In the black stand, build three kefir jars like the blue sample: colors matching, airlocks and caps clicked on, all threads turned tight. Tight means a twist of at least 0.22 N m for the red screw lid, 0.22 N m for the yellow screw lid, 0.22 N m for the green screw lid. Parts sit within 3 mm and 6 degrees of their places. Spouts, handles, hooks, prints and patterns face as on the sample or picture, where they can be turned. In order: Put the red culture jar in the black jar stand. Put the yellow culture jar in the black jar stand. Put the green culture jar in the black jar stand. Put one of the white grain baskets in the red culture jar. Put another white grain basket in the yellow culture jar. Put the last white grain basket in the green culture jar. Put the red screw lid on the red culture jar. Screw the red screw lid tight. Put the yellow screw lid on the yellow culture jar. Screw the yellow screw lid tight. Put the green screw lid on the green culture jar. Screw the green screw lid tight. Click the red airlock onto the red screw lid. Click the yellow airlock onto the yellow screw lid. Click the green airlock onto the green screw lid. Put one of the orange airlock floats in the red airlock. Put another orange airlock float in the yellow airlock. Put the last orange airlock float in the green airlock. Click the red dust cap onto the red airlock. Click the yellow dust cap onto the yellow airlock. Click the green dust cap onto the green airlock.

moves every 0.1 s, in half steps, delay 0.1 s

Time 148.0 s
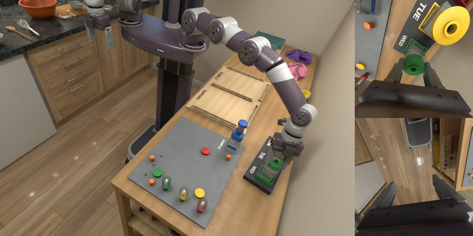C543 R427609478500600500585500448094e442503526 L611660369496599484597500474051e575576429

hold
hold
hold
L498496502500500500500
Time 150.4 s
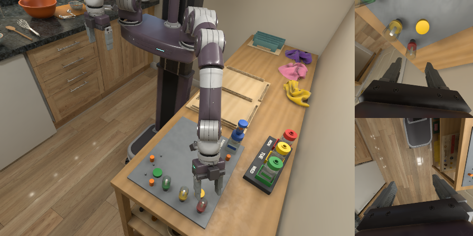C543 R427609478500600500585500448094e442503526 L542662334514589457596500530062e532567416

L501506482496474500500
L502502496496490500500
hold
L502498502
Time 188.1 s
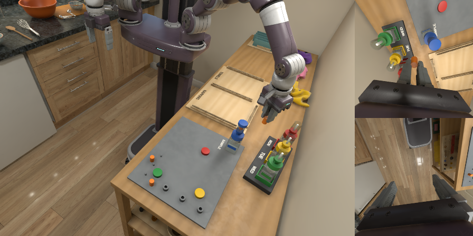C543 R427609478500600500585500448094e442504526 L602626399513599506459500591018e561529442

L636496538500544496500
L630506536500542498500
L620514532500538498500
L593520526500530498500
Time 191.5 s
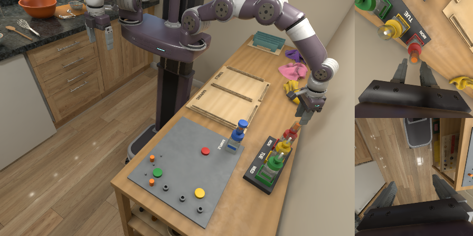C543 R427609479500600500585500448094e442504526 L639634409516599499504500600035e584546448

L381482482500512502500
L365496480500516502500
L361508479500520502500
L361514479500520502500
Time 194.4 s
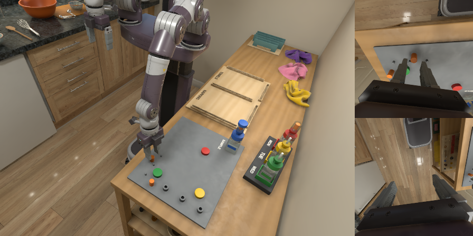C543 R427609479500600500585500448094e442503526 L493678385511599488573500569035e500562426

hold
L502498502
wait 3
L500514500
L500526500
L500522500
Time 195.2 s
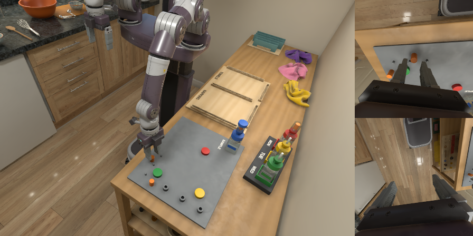C543 R427609479500600500585500448094e442503526 L493679384511599488573500569035e500563426

L500510500
hold
hold
hold
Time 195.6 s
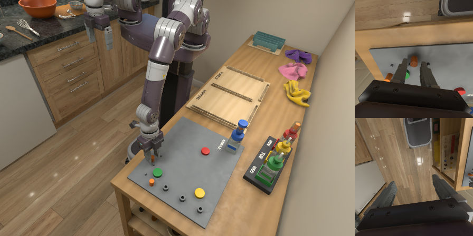C543 R427609478500600500585500448094e442503526 L493682384511599488573500569035e500567425

L500498502500500500479
hold
hold
hold
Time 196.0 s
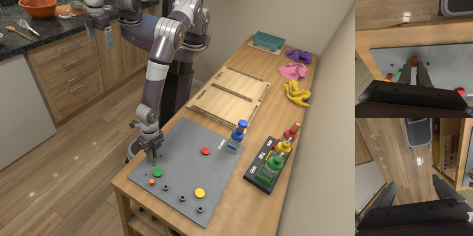C543 R427609479500600500585500448094e442503526 L493682384511599488573500569018e500567425

L500490502
L500474502
L512448503
L534420504
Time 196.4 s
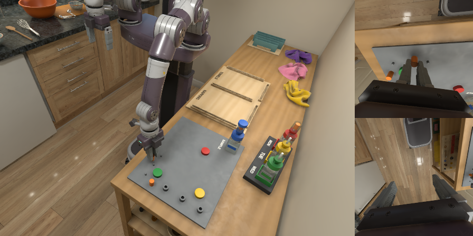C543 R427609478500600500585500448094e442503526 L493679384511599488573500569018e500564426

L564408505
L594412505
L612422505
L622430504
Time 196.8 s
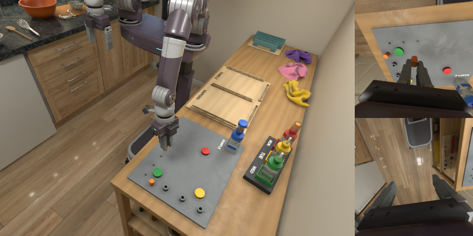C543 R427609479500600500585500448094e442503526 L509660385510599488573501569018e510547428

L626438506502500498500
L628444506
L629448508
L633452508
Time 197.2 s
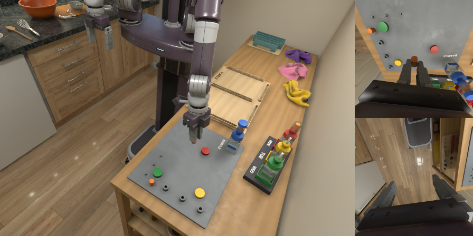C543 R427609478500600500585500448094e442504526 L536647385510599488573501568018e527535432

L633454508
L633456508
L634458506
L635462508
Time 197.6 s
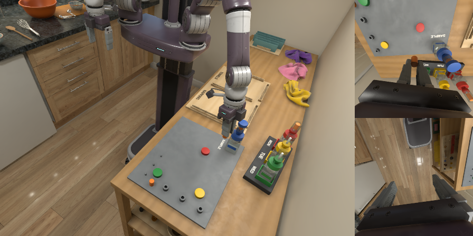C543 R427609478500600500585500448094e442504526 L565638386510599488573501569018e543529437

L637466507
L637468507
L639470507
L639476507
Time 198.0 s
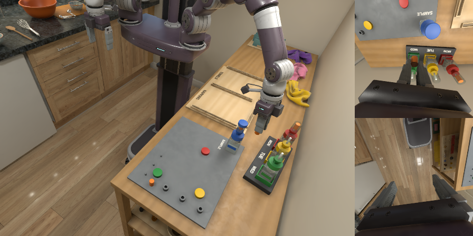C543 R427609478500600500585500448094e442504526 L594631387510599488573501569018e558530440

L631484508
L621492508
L594502507
L558512505
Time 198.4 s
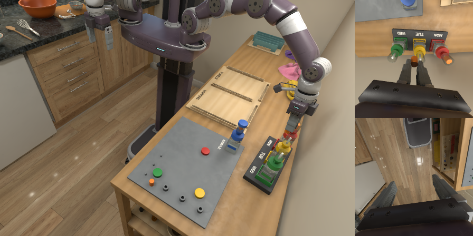C543 R427609479500600500585500448094e442504526 L622628388510599489573500569018e573539441

L528514503
L508508504
L500504504
hold
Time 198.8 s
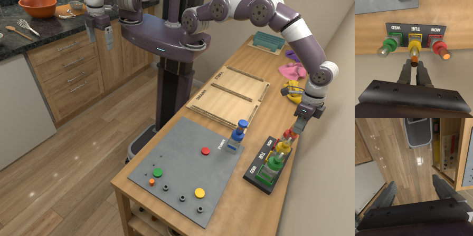C543 R427609479500600500585500448094e442504526 L627631389511599489573500569018e578545441

hold
hold
L498510502
L498524502
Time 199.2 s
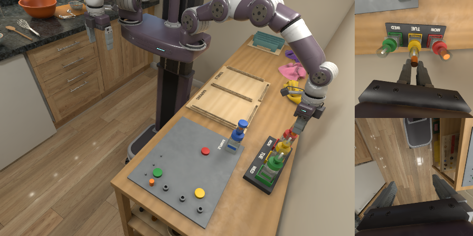C543 R427609479500600500585500448094e442504526 L627632389511599489573500569018e578546441

L498530502
L498530502
L500520502
L500508502
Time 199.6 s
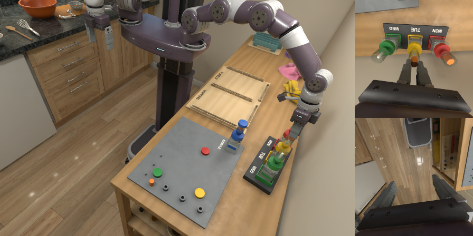C543 R427609478500600500585500448094e442504526 L627638389511599489573500569018e579549440

L498502502
hold
hold
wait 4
L496498504
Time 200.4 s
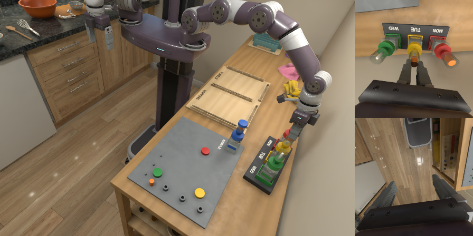C543 R427609479500600500585500448094e442504526 L627639389511599489573500569018e579550440

hold
L498496502
hold
L498498502500500500517
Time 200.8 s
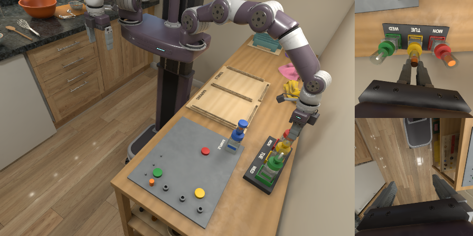C543 R427609479500600500585500448094e442504526 L627639389511599489573500569018e579550440

hold
hold
hold
L498494502
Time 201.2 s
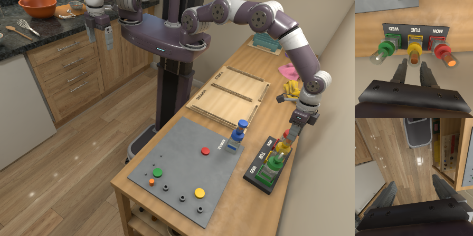C543 R427609479500600500585500448094e442504526 L627639389511599489573500569035e579550440

L498482502
L492470500
L468466496500502500500
L437474487500504500500
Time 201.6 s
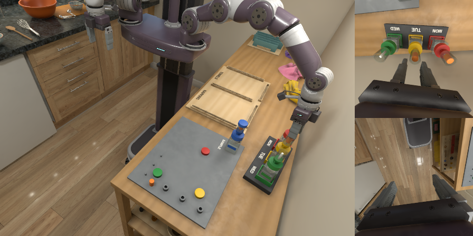C543 R427609479500600500585500448094e442504526 L626635388511599489573500569035e578548440

L405490479498506498500
L381508472498508498500
L370520470498508498500
L370528470498508500500
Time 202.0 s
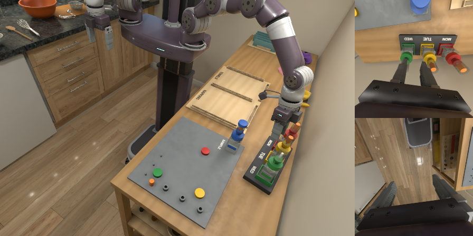C543 R427609479500600500585500448094e442504526 L604635383512598487576499565035e567539438

L372534470496510500500
L372536470496510500500
L373538472498510498500
L371540472498510498500
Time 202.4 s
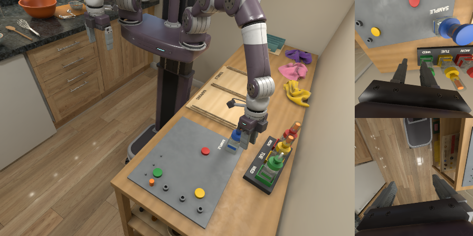C543 R427609478500600500585500448094e442504526 L576643376512598484580500559035e553538433

L371542472496510500500
L373542472496510500500
Re500502500 L377544472496510500500e430532469
L377546472496510500500
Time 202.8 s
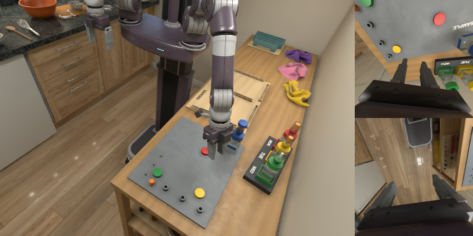C543 R427609478500600500585500448094e442504526 L548652369513597482585499553035e537543427

L375546472496512500500
L374548470496512498500
L375550472494510498500
L377550472494510500500
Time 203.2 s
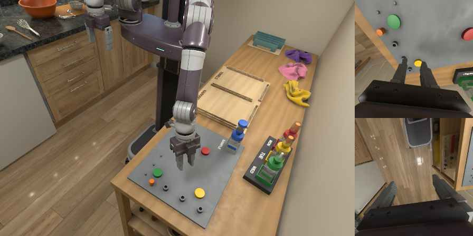C543 R427609478500600500585500448094e442504526 L521663362513597478589499546035e521554421

L389550475496510500500
L405546479496508500500
L435536485
L464526492498504502500
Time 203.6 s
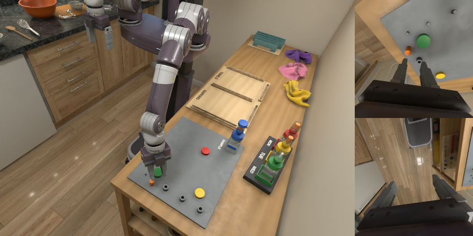C543 R427609478500600500585500448094e442504526 L498674357512596476591499541035e506569420

L486516497498502502500
L496506500
L500502500
hold
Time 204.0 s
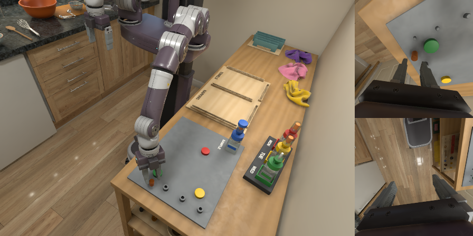C543 R427609479500600500585500448094e442504527 L495677356511596475592500540035e504575420

L500498502
hold
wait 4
L502498502
hold
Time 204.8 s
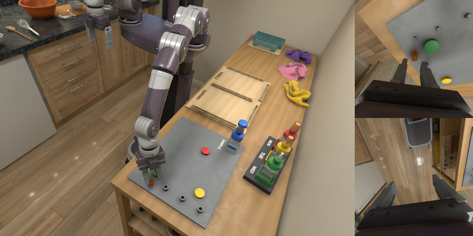C543 R427609478500600500585500448094e442504526 L495677356511596475592500540035e504575420

hold
hold
L500512502
L500526502
L500522502
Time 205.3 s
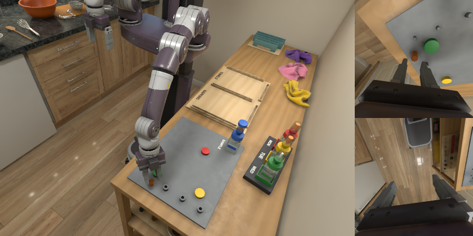C543 R427609479500600500585500448094e442504526 L495679356511596475592500540035e504577420

L500510502
hold
hold
hold
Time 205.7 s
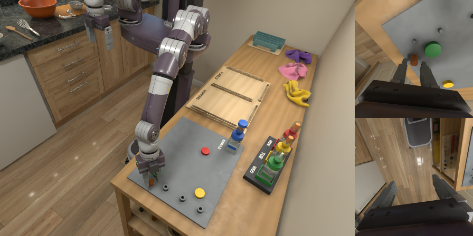C543 R427609478500600500585500448094e442504526 L495682356511596475592500540035e504580420

hold
L500498502500500500479
hold
hold
hold
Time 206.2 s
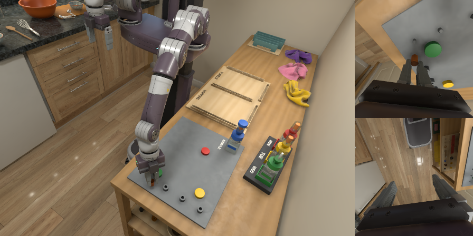C543 R427609478500600500585500448094e442504526 L495682356511596475592500540018e504580420

L500488502
L500472502
L512452503
L534434508
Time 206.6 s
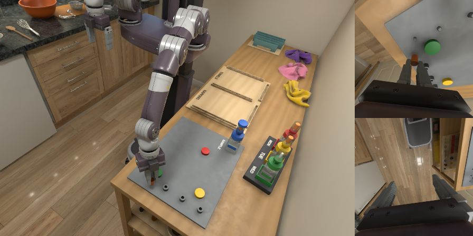C543 R427609478500600500585500448094e442504526 L495678356511596475592500540018e504577420

L563424511
L591422512
L613424513
L621430514
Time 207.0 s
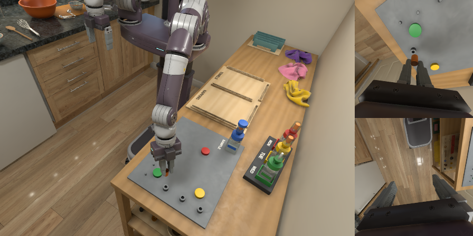C543 R427609479500600500585500448094e442504526 L511662358510596474592501540018e512560421

L623436514
L625440516
L627442516
L627444516
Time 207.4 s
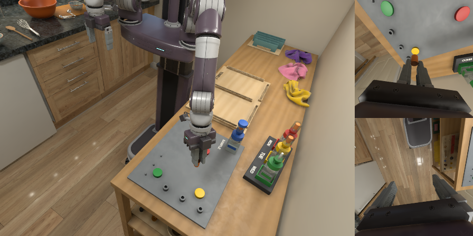C543 R427609478500600500585500448094e442504526 L537649360510596474592501540018e528546424

L629446516
L631448516
L631452518
L631454516
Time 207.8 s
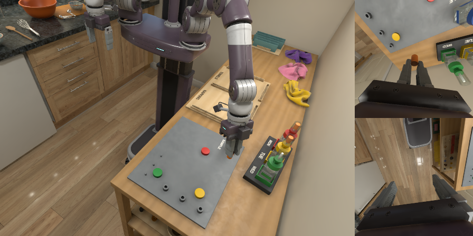C543 R427609478500600500585500448094e442504526 L566638363510596475592501540018e544538429

L631458516
L631462516
L627470518
L617478516
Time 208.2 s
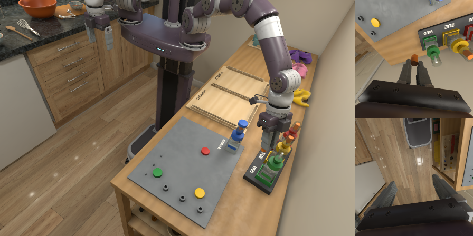C543 R427609478500600500585500448094e442504526 L594630366510596475592501540018e558538433

L591492514
L554506507
L526512505
L508508504
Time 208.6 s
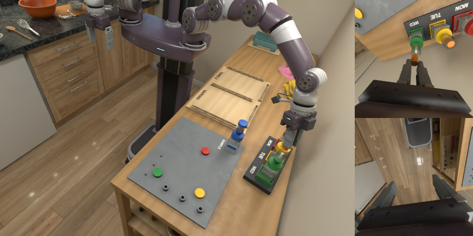C543 R427609479500600500585500448094e442504526 L611629368510596475592500540018e569544435

L500504502
hold
hold
hold
L498510504
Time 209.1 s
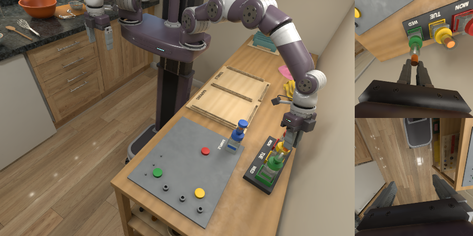C543 R427609478500600500585500448094e442504526 L612631368511596475592500540018e569546434

L498524504
L500530502
L500530502
L498520504
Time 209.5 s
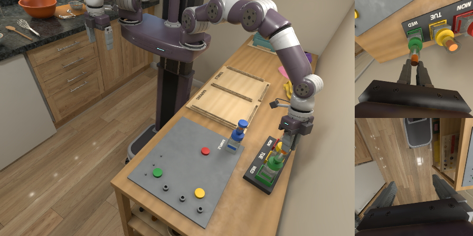C543 R427609478500600500585500448094e442504526 L612636368511596475592500540018e570548433

L498508504
hold
hold
L498498502
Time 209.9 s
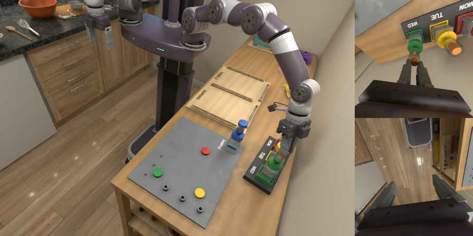C543 R427609478500600500585500448094e442504526 L612639369511596475592500540018e570550433

hold
hold
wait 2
L498496504
hold
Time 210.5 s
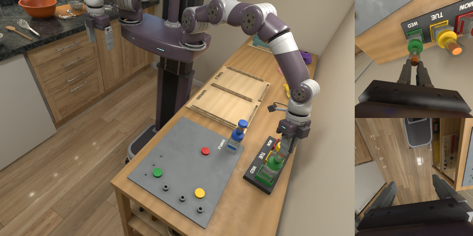C543 R427609478500600500585500448094e442504526 L612639368511596475592500540018e570550433

hold
hold
L498498502500500500537
hold
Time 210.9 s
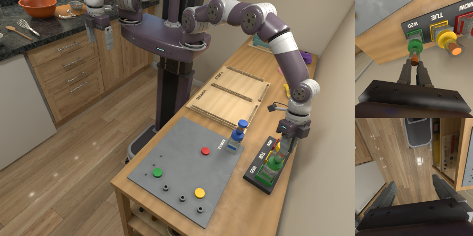C543 R427609478500600500585500448094e442504526 L612639368511596475592500540020e570550433

hold
hold
L498490504
L498476504
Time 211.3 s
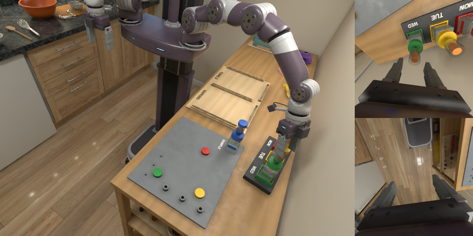C543 R427609478500600500585500448094e442504526 L611639368511596475592500540055e570550433

L484464511500502500500
L457458524
L426464542502502500500
L399476555504504502500
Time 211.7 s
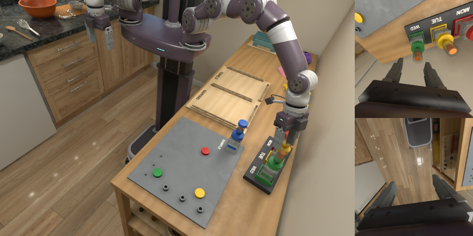C543 R427609478500600500585500448094e442504526 L605632372511596475592500539055e567542435

L383496562504506504500
L381516564504508504500
L385534562506508504500
L391552557506508504500
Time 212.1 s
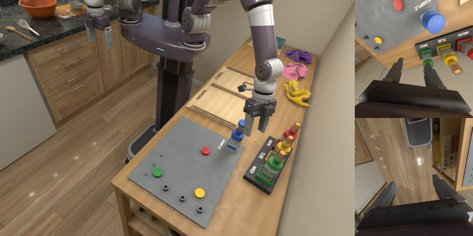C543 R427609479500600500585500448094e442504526 L581632385509597477594500534055e555528441

L399572555506508502500
L408588550506508502500
L424600542506508504500
L442614533506508504500
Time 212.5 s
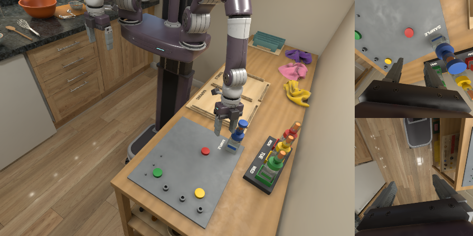C543 R427609479500600500585500448094e442504526 L560650396506598481596500529055e547530439

Re500502500 L457616524504506502500e495584438
L473610515504506502500e499588444
Re500498498 L484588509e500578460
L492556504500504500500
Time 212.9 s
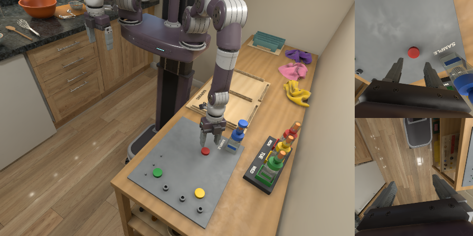C543 R427609478500600500585500448094e442504527 L552675400504599485597500524055e545548427

L498530504
L498514504
L500504502
hold
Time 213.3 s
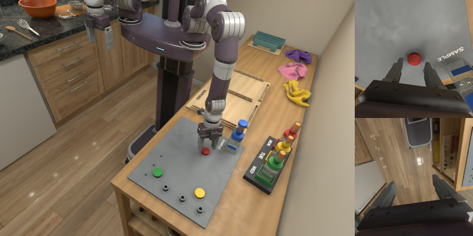C543 R427609479500600500585500448094e442504526 L551681400504599485597500523055e545556424

L500498502
hold
hold
L498516502
L498532500
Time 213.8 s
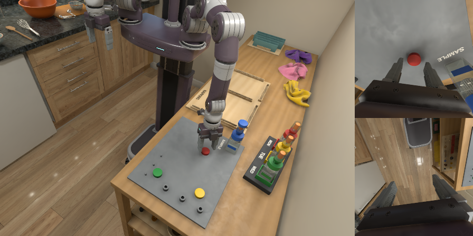C543 R427609478500600500585500448094e442504526 L551681400504599484597500523055e545556424

L500526500
L500512500
L500504502
hold
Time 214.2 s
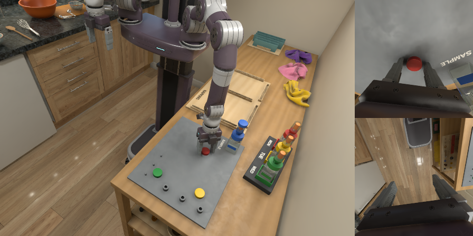C543 R427609478500600500585500448094e442504526 L551687400504599485597500523055e545562422

hold
hold
L500498504500500500469
hold
hold
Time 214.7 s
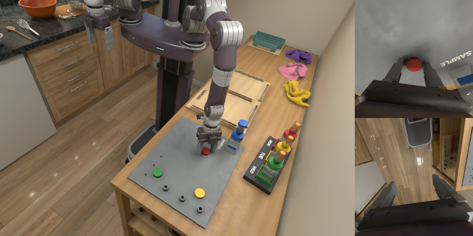C543 R427609478500600500585500448094e442504526 L551687400504599485597500523041e546562422

L498496502
L498488502
L498474502
L500446502
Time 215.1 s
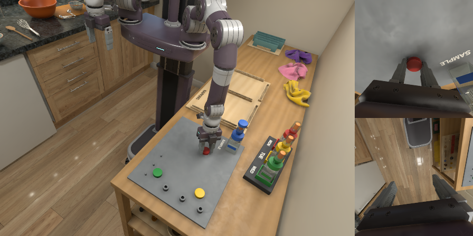C543 R427609478500600500585500448094e442504526 L551686400504599485597500523038e545561423

L502412502
L506388504
L514374505502498500500
Re500502500 L528370507502496502500e508392550
